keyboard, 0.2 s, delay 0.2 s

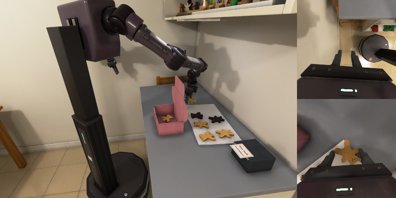R 267 540 1009, -9 99 11, 52 -4 85, 77. L -325 422 1404, 30 96 1, 2 0 -100, 30. Base. Camera 607, -3 46 89, 100 6 0

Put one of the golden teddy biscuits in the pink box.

R> a27 r12 w36 i2 e8 x3
